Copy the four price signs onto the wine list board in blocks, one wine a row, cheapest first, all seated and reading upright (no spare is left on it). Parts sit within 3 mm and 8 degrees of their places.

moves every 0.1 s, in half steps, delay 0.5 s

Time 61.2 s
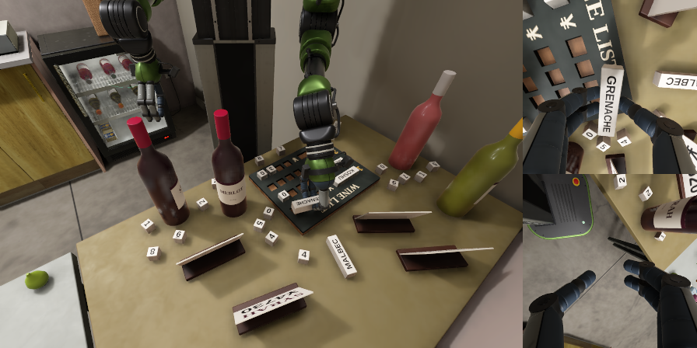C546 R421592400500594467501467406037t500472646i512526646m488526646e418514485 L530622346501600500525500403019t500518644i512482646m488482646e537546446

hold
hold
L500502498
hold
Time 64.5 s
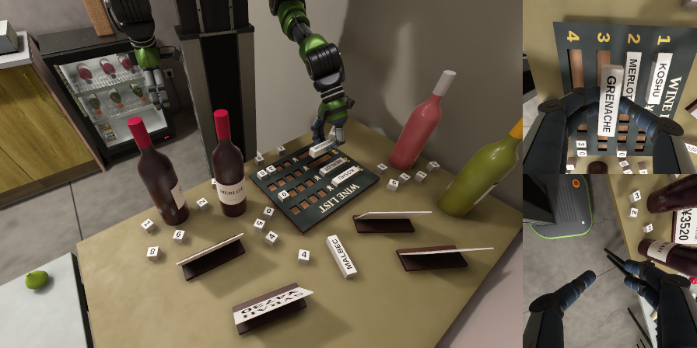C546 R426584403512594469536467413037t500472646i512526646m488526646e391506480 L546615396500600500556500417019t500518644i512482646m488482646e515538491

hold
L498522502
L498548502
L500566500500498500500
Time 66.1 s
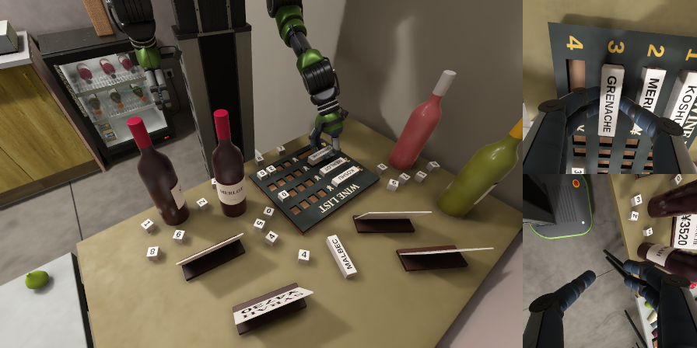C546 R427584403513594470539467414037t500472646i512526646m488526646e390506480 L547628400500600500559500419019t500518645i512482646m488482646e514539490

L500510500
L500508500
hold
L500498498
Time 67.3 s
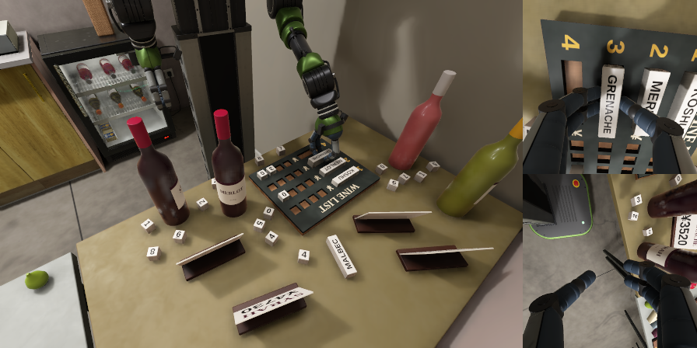C546 R427584403513594470539467414037t500472646i512526646m488526646e390506480 L547630399500600500559500419019t500518645i512482646m488483646e515540489

L502504498
L502506498
hold
L500504500
hold
L500500500
hold
L500502500t500488496i500511496m500511496
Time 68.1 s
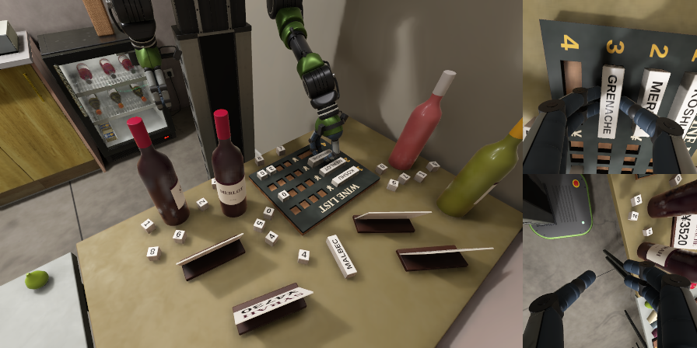C546 R427584403513594470539467414037t500472646i512526646m488526646e390506480 L547631399500600500559500419019t500518645i512483646m488483646e515540489

Lt500497499i500503499m500503499
L500504500t500501500i500499500m500499500
Lt500502500i500498500m500498500
L498500498t500503500i500496500m500496500
L492484492498496500500t500504500i500495500m500494500
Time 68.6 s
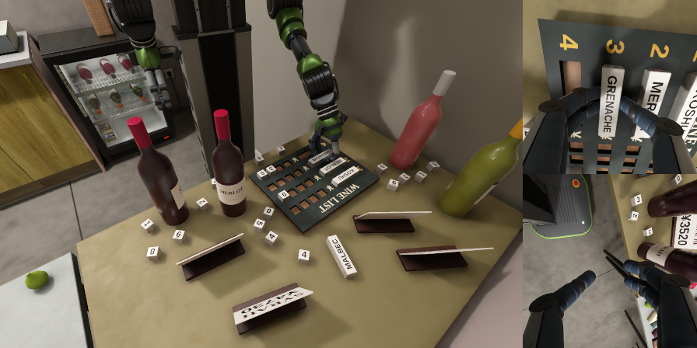C546 R427584403513595470539467414037t500472646i512526646m488526646e390506480 L547631399500600500559500419019t500518645i512482646m488483646e515540489

L477466485498490500500t500507500i500492500m500492500
L451452476498482500500i500494500
L423448469498476500500t500503500i500497500m500497500
L397450465496470500500
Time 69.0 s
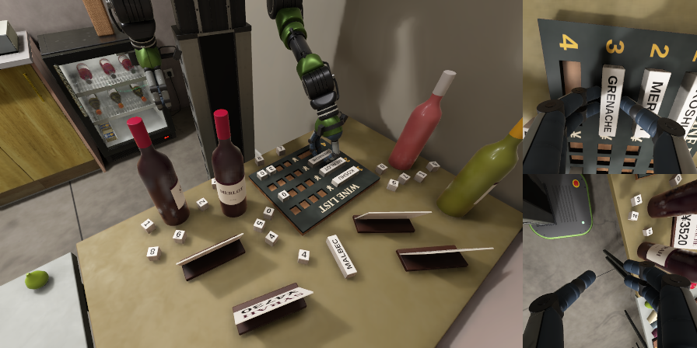C546 R427584403513594470539467414037t500472646i512526646m488526646e390506480 L547631399500600500559500419022t500521645i512481646m488481646e515540489

L377456464496466502500
L361464467496460504500
L351472469498458504500
L345480473498456504500
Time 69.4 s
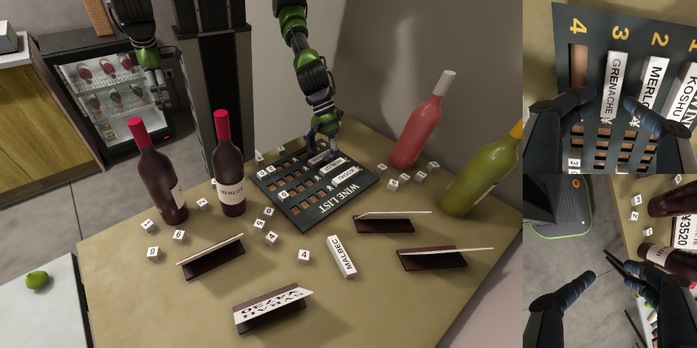C546 R427584403513595470539467414037t500472646i512526646m488526646e390506480 L542625397500600499565499424036t500527645i512474646m488474646e518540490

L341486475500456506500
L339492475502456506500
L341496473504458508500
L343500469506464510500
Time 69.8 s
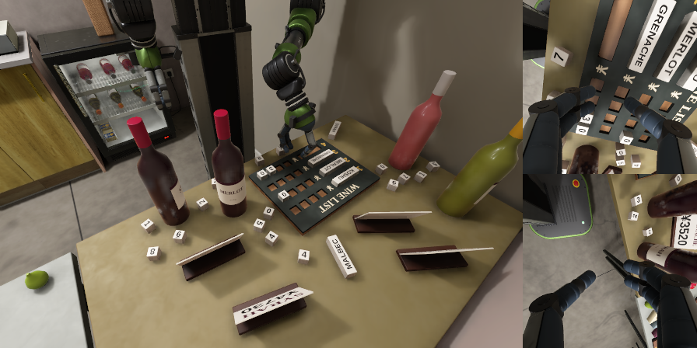C546 R427584403513594470539467414037t500472646i512526646m488526646e390506480 L520618390501600496579497439037t500527645i512474646m488473646e533542484

L345504463506472512500
L348510455506482514500
L356514447506492514500
L376518440504504514500
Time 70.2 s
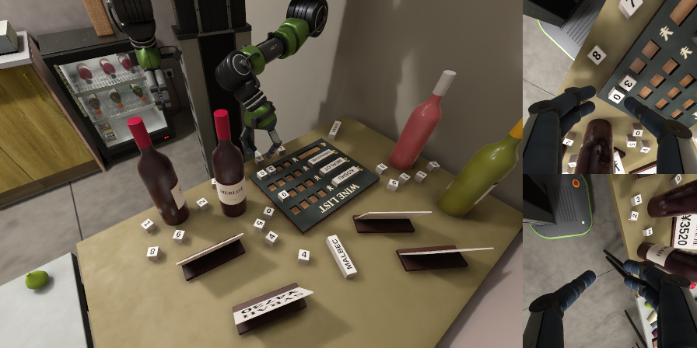C546 R427584403513595470539467414037t500472646i512526646m488526646e390506480 L492615386500600495593498462037t500527645i512474646m488473646e531546464

L398520437500518512500
L430524438496532506500
L460526439490544500500
L492530442486552492500
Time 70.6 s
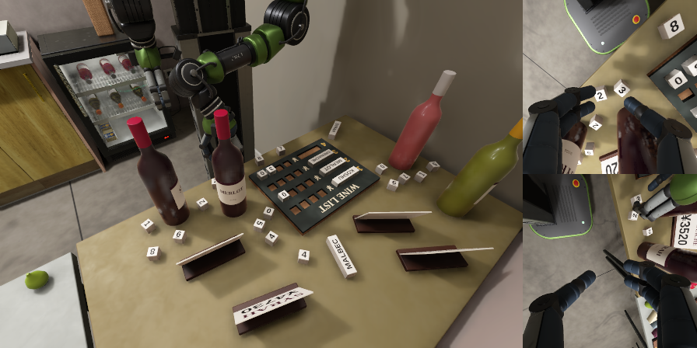C546 R427584403513595470539467414037t500472646i512526646m488526646e389506480 L465617379494600497597505478037t500527645i512474646m488473646e514546445

L514532445480556487500
L532532449477552485500
L538528453475544485500
L539524459480532487500
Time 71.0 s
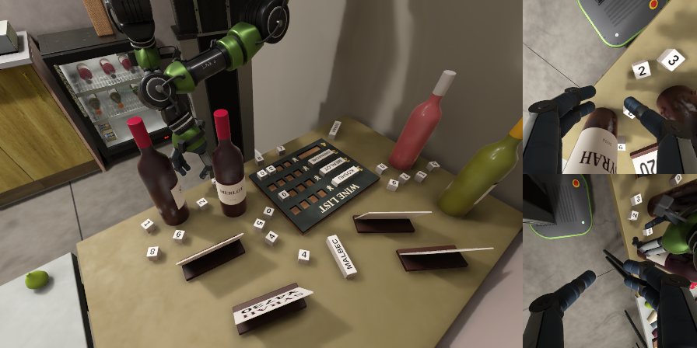C546 R426584403513595470539467414037t500472646i512526646m488526646e389506480 L447621368489599499594510466037t500527645i512474646m488473646e499540432

L531516469484522491500
L519508481
hold
hold
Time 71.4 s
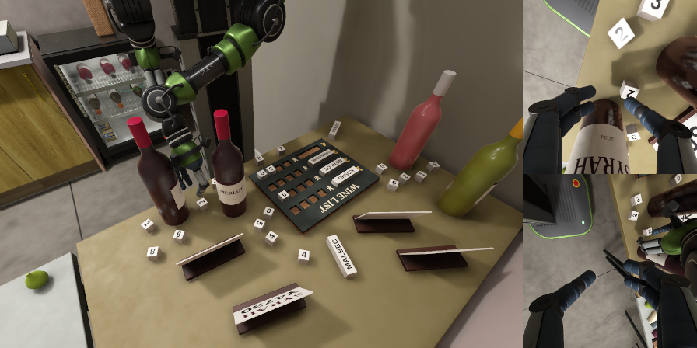C546 R427584403513595470539467414037t500472646i512526646m488526646e389506479 L449626357495599490578498438037t500527645i512474646m488473646e496538429

hold
hold
hold
hold
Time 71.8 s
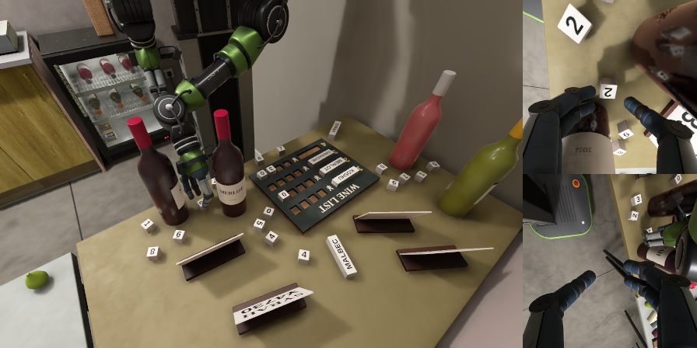C546 R427584403513595470539467414037t500472646i512526646m488526646e390506480 L454629352498598482569488429037t500527645i512474646m488473646e498539429

L504498502
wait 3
L502502504500502500500
L500506508
L500522508
L502536506500502500500
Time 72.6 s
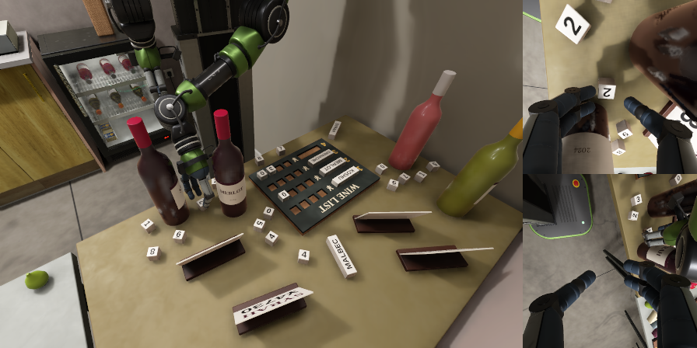C546 R427584403513595470539467414037t500472646i512526646m488526646e390506480 L454629352498598482570488429037t500527645i512474646m488473646e499539430

L502532502
hold
hold
hold
hold
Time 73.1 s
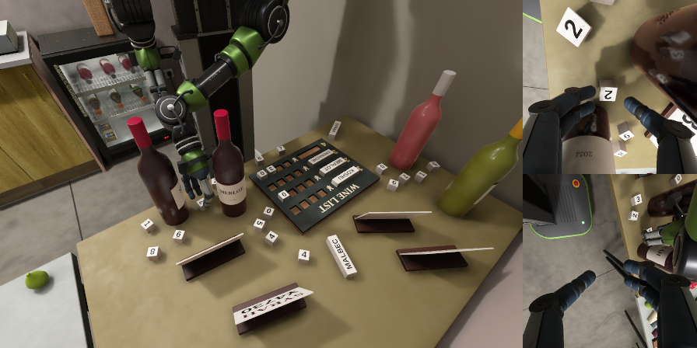C546 R427584403513595470539467414037t500472646i512526646m488526646e390506480 L454630353498598482569488429037t500527645i512474646m488473646e499539430

L502502502t500493500i500508500m500507500
Lt500489500i500511500m500511500
Lt500489500i500511500m500511500
L500500502t500498500i500502500m500502500
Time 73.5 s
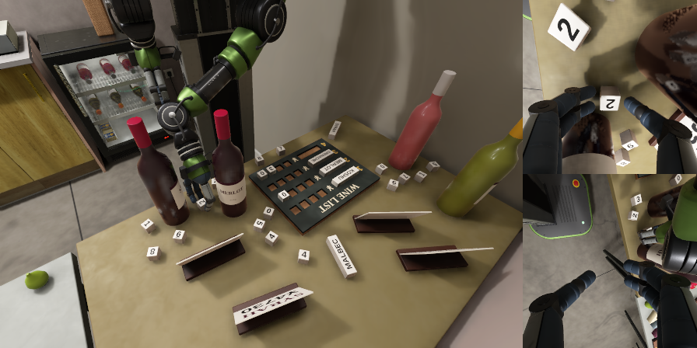C546 R427584403513595470539467414037t500472646i512526646m488526646e390506480 L454634353498598482568488428037t500527645i512474646m488473646e497538428

L494492510504496502500t500496498i500503499m500503499
L489484520508490506500t500492496i500506497m500505497
L479470531514478510500
L473460539518466511500t500491498i500508498m500507498
L471454541518454513500t500492498i500508498
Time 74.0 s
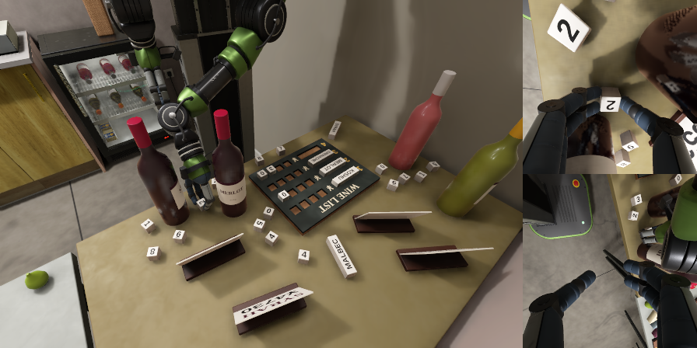C546 R427584403513595470539467414037t500472646i512526646m488526646e390506480 L454635353498598482568488428022t500520646i512481647m488481647e497538428

L475454541516444513500
L491458540512436512500m500508498
L509462540508432506500
L540470545504434500500
